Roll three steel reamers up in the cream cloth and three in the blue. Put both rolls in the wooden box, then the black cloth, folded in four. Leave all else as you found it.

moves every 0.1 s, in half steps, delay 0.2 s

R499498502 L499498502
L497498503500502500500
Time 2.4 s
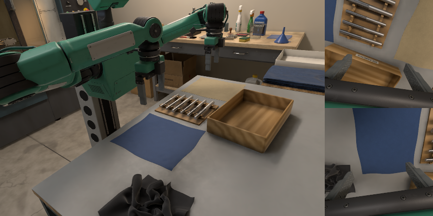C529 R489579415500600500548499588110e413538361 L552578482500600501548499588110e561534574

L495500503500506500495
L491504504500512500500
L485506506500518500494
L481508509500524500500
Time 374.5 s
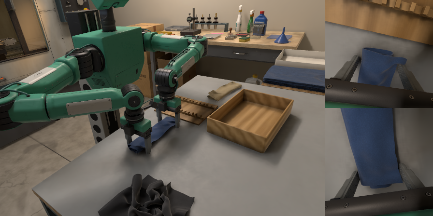C529 R471630409500600501582500442073e381568385 L499631449500600500582500442073e542565531

hold
R499498502500500500490 L499498502498500500490
hold
hold
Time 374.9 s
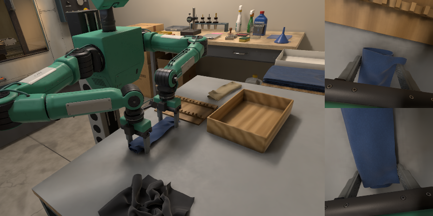C529 R471630409500600501582500442063e381568385 L499631449500600500582500442063e542565531

hold
R500498502498500500490 L500498502500500500490
hold
R500498502500500500500
hold
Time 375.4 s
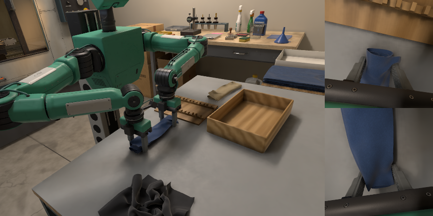C529 R471630409500600500582500442053e381568385 L499631449500600500582500442053e542565531

hold
R499498502500500500490 L499498502500500498490
hold
hold
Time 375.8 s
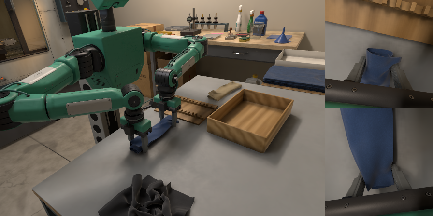C529 R471630409500600500582500442044e381568385 L499631449500600500582500442044e542565531

hold
R500498502500500500490 L500498502500500500490
hold
R500498502500500500497 L499498502500500500497
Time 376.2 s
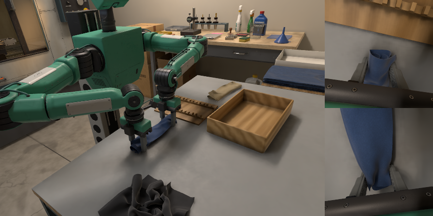C529 R471630409500600501582500442035e381568385 L499631449500600500582500442035e542565531

hold
R499498504500500500490 L499498502500500500490
hold
R501498504
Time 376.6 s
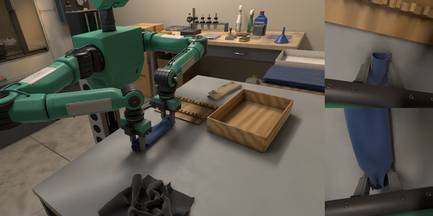C529 R471630408500600501582501442026e381568385 L499631449501600500582500442025e542565531

hold
R501498504500500500490 L498500500498500500490
R501498504500500498490 L498500500498500500490
R501498504500500498490 L498500500499500502490
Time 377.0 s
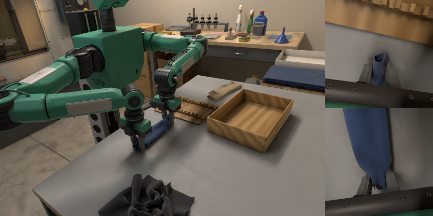C529 R471630408499600500582501443021e381568385 L499631449501600500582499442019e542565531

R501498504500500500490 L496500501500500502490
R501500504500500500491 L496500501500500500491
R501500504500500500491 L498500500500500500491
R499498506500500500491 L496500501498500500491
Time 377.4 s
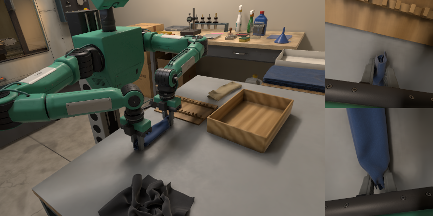C529 R471630408500600500582500443018e381568385 L499631449500600500582500443018e542565531

hold
R501500504
hold
hold
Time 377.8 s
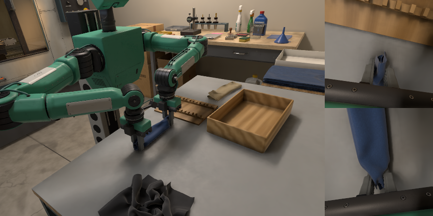C529 R471630408499600500582500443018e381568385 L499631449500600500582500443018e542565531

hold
hold
R501496504 L498496500
R501492504 L498492500
R501486504 L496486501
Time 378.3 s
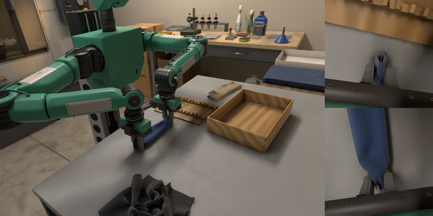C529 R471629408499600500582500443018e381568385 L499631449500600500582500443018e542565531

R501478506 L496478501
R501472506 L496474501
R501472506 L496472501
R501474506 L496472499
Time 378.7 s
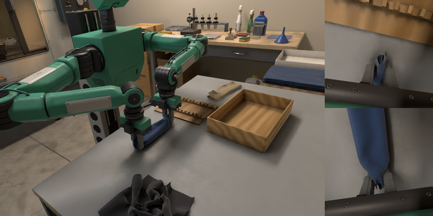C529 R471626408499600500582500443017e381568385 L499628449500600500582500443017e542564531

R501474506 L496472499
R501478506 L496478499
R501484506 L496484501
hold
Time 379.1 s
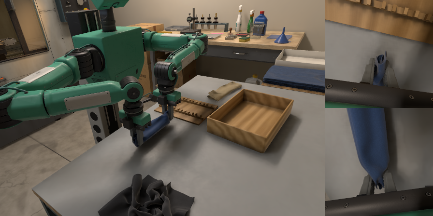C529 R471622408499600500582500443017e381567385 L499623449501600500582500443017e542561531

hold
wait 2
B501500500
B503500500
B505500500
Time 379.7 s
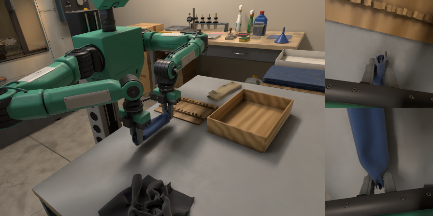C529 R471621408499600500582500443017e381567385 L499623449501600500582500443017e542561531

B507500500
B508500500
B508500500
B509500500
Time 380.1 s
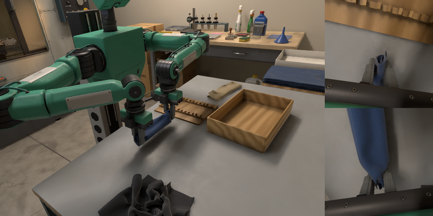C529 R474621407499600500582501443017e384567383 L502623447500600500582500443017e545561530

B510500500
B510500500
B510500500
B510500500
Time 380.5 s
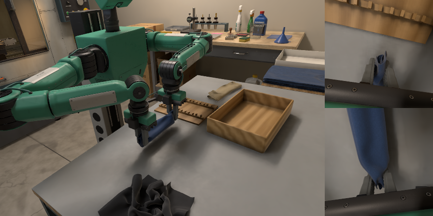C529 R478621405499600500582501443017e387567382 L506623445500600500582500443017e548561528

B510500500
B509500500
B508500499
B507500499
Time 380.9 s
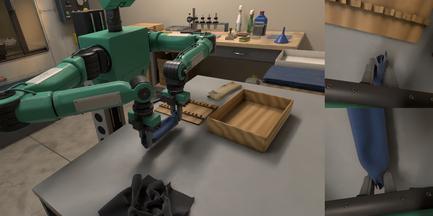C529 R481621403499600500582501443017e391567380 L509623444500600500582500443017e552561526

B505500500
B504500501
hold
B501500500
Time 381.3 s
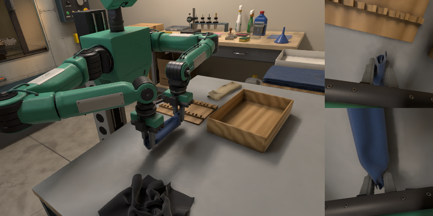C529 R483621402499600500582501443017e393567378 L511623443501600500582500443017e554561525

B503500499
B505500499
B506500500
B505500501
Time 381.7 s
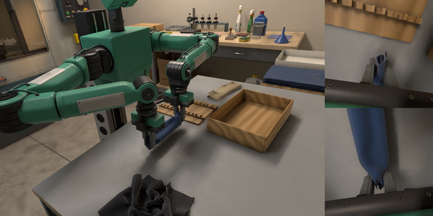C529 R484621401499600500582500442017e394567378 L512623442501600500582500443017e555561524

hold
hold
hold
hold
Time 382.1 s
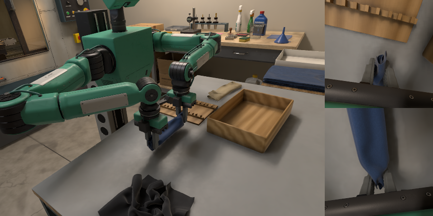C529 R485621401499600500582501443017e395567377 L513623441500600500582500443017e556561524

hold
hold
hold
R501490506 L496490499
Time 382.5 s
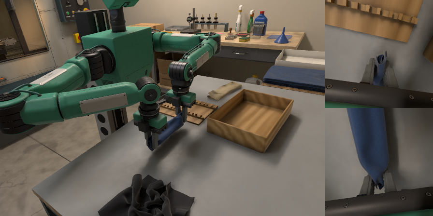C529 R485621401499600500582501443017e395567377 L513623441501600500582500443017e556561524

R503484505 L498484500
R505476505 L500474500
R507466504 L502466500
R511456504 L506454499
R515450505 L510448500
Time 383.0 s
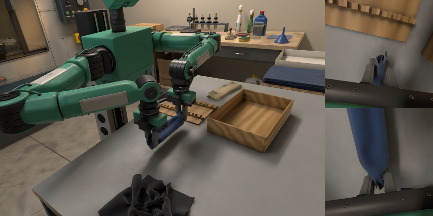C529 R486618400499600500582501443017e396566377 L514620441500600500582500443017e557559524

R522450507 L519448502
R531454511500502498500 L528454504498502500500
R542458513 L539460507
R549464515502502500500 L547464509500504500500
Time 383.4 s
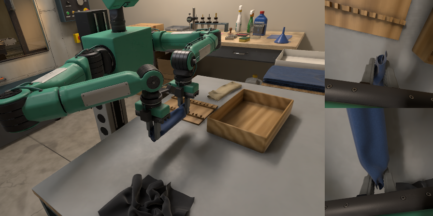C529 R489609401499600500582500442017e401564376 L517610441500600500582500443017e558555526

R557472515502504500500 L556470509e514488523
R561478516 L562476510498504500500e514486523
R566484517500502498500 L566482511
R568488519500502498500e577492502 L569488512498502500500
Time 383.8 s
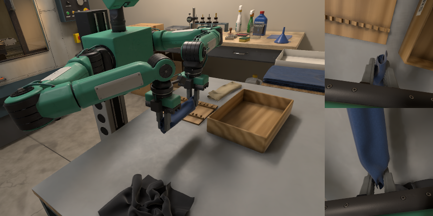C529 R502603403499600500580501441017e414563375 L530604443500600501580500441017e561552531

R570490518500504498500e575488505 L569490512498502500500
R573494520 L571494514500504500493
R574494519500502498500 L571496512500504500493
R574494517 L573494512498502499493
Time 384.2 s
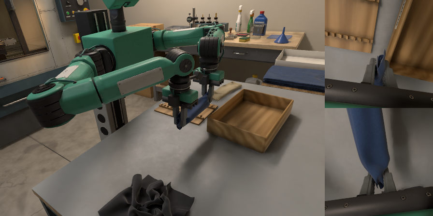C529 R514602406499600500579500439017e429561375 L544603445500600500580500440014e564552537

R574494519501502498492 L573494512498502499495
R573496522501502498492 L573494513498502500495
R573496522500502498494 L571494512498502500495e505498513
R573494520500502498494 L570494510
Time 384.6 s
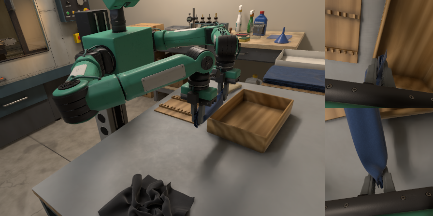C529 R530602408499600500578501438012e444561379 L560603448500600501578500438009e567554541

R573492522500502498495 L568494511498502499500
R573494522501502498495 L568494511498504500500
R575494521 L571494512
R575494521500500498500 L570494510
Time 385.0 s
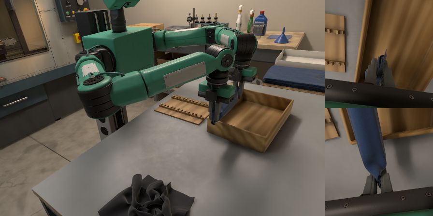C529 R545602411499600500577501436008e459560384 L576603451500600501577500437009e568554544

R575494521500502498500 L570494510498502499500
R575494521 L571494512500504498500
R571494520 L566496511
R568496519500502498500 L564498509e488502474
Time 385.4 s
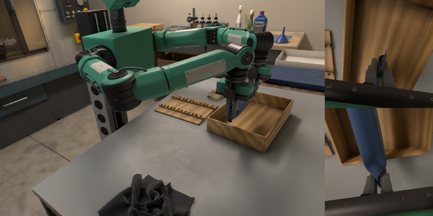C529 R561602415499600500576501435008e473560392 L592603453500600500576500435009e568555543

R562500518 L558502509498502499500e488500476
R554506518 L549506509
R541508515 L537510508
R529508512 L524510505
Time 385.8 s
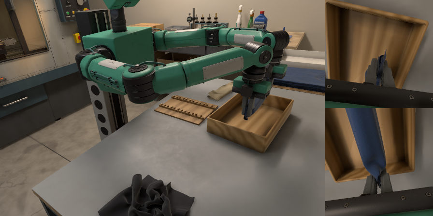C529 R576604418499600500575501434008e484559401 L608604456500600500575500434009e566555540

R518506508 L513508501
R510502508500500498500 L504502501
R504498507 L498498500
hold
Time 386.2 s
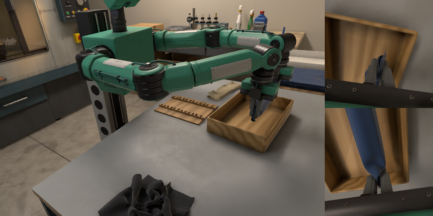C529 R580606418499600500575501434007e488560404 L612607456500600500575500434009e565557538

hold
R499498504 L493500497
R499504504 L493504497
R499514506 L494514499
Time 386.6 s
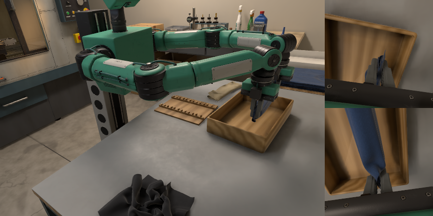C529 R580606419499600500575500433007e488561404 L612608457500600500575500434009e565557538

R499522506 L494522499
R499530506 L494532499
R499534506 L496536499
R499536506 L496536499
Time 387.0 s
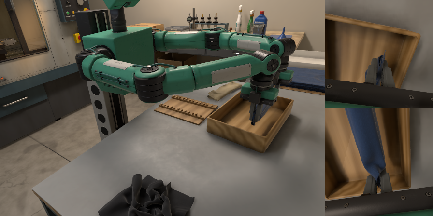C529 R580612419499600500575500433007e488563404 L612613457500600500575500434009e566560538

R499536506 L494536499
R499532506 L494534499
R499526506 L496528499
R499518506 L496518499
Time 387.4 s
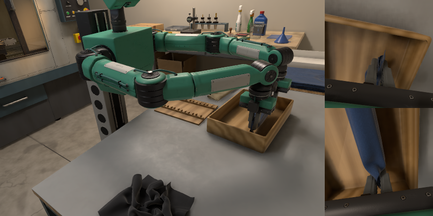C529 R580621419499600500574500433007e487568403 L612622456500600500575500434009e566565538

R499510506 L494508499
L494500499
hold
L496496499
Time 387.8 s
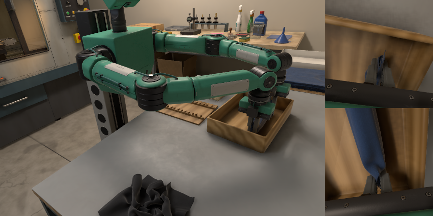C529 R580624419499600500574500433007e487569403 L612625456500600500575500434009e566567538

hold
hold
R501496506 L496496499
R501498506 L496498499
R499502506 L494500499
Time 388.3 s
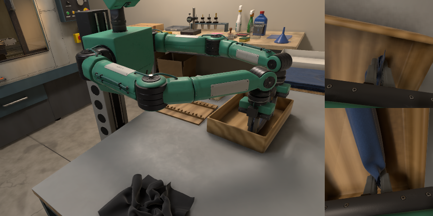C529 R580624419499600500574500433007e487569404 L612625456500600500575500434009e566567538

R499504506 L494502499
R499504506 L496504499
R499498502500500500500 L497496503
R499496502 L496496501
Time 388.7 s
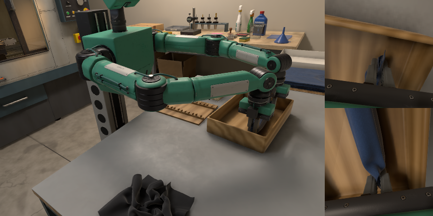C529 R580625419500600500574500433007e487570404 L612626457500600500575500434009e566567538

R499498504
hold
hold
hold
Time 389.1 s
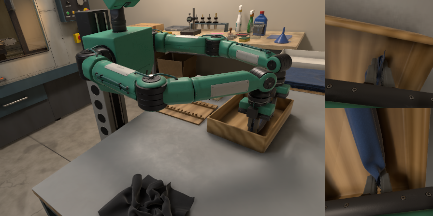C529 R580625419499600500574500433007e487570404 L612626457500600500575500434008e566567538

R499498506502498500500 L496498499
R499500506
R499502506 L496500499
R499502506500500498504 L496502499500502500510
R499504506 L496502499500502500503
R500502502500500500512 L496502499500500500505
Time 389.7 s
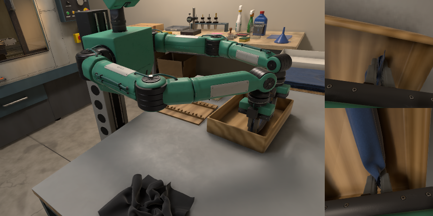C529 R580625419500600500575501433009e487570403 L612626457500600500575500434011e566568538

hold
hold
hold
R497498503500498500513 L497496503500500500514
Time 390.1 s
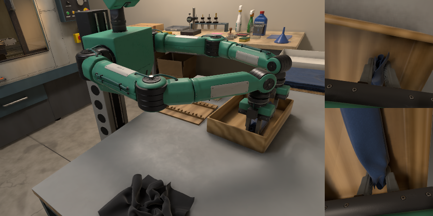C529 R580626419500600500575500433024e487570404 L612627456500600500575500434024e565568537

hold
R498496500500500500512 L499496502500500500511
R498492500 L499494502
R499486502500500500506 L497486503500500500506
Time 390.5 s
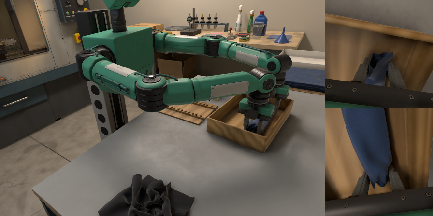C529 R580626419500600500575500434049e487570404 L612627456500600500575500434049e565568537

R499470502 L497470505
R499454502500500500504 L499456504500500500505
R498444500 L497444503
R498444500500500500505 L496440501498500500504
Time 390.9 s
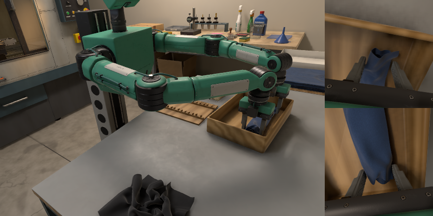C529 R580620419500600501575501434059e487567404 L612621456500600500575500434060e565565538

R498444500 L497444503
R499446502 L499448502
R499458502 L497460503
R498472500 L497472503
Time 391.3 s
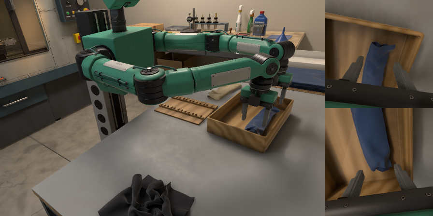C529 R580610419500600501575501434064e488562404 L612611456500600500575500434064e565560537

R498488500
L499496502
hold
hold
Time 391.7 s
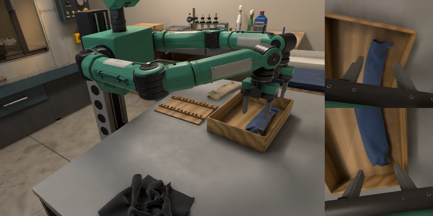C529 R580605419500600501575501434064e488560404 L612606456500600500575500434064e565558537

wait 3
R498498500
hold
hold
L497498503
hold
R496498507500502500503 L496498507500500500503
R495498514 L495498515
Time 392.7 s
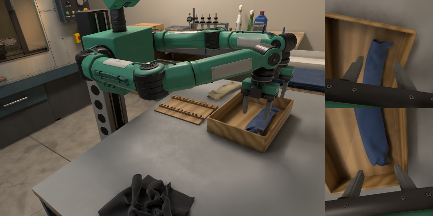C529 R580605419500600501575501434064e488560404 L612606456500600500575500434064e565558537

R492498529 L495498530500502498500e517496529
R491498547498502499500 L493498547
R489498564498502499504 L490498562500504500505
R487498575500504500500 L490498570
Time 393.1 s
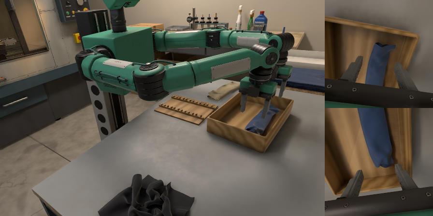C529 R579605425500600500574500433067e488560404 L611607462501600500575499433067e569557546

R484500582500504500504 L489500577500504500503
R484500582500504500500 L488500579500504500500
R484500582500504500503 L488498579500504502503
R483500582502504500500 L490498578500504502500e512498575
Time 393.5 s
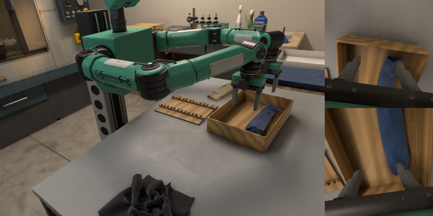C529 R576605443500600499572499430078e489561406 L609607479501600500572499431078e575559565

R484500580502504500503 L489498577500504502503
R484500580500504500500 L487498577500504500500
R484500582500504500503 L487500577500504500504
R484500580500504500500 L490500578500504500500
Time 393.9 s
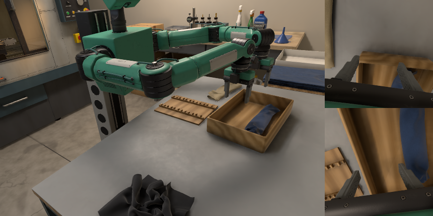C529 R573606458500600500570499429081e493561410 L607607494501600500570499429081e577558583

R484500578500504500504 L489498575502504501503
R484500578 L487498575502504501500
R484500580502504500503 L487500575500504500503
R484498580502504500500 L489500577500504500500e488502569
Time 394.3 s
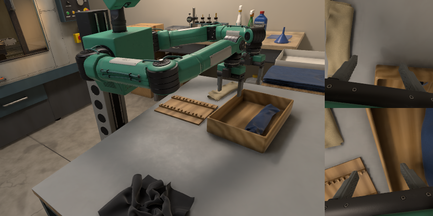C529 R569606478500600499568499426091e498561416 L604607513501600500568500427091e576560599

R484502578500504500500 L489502575e485500565
R483510576 L488508573502504500500e482502564
R484522572500502500503 L488520569500504500503
R487532565 L490530562
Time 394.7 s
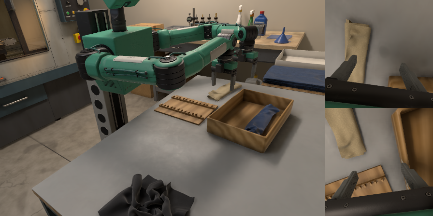C529 R567608493500600499566499425091e504562424 L603609527501600500566499425091e572560615

R487542559 L491542558
R489544550 L493544549
R490536537 L494536536
R493524524 L495524522
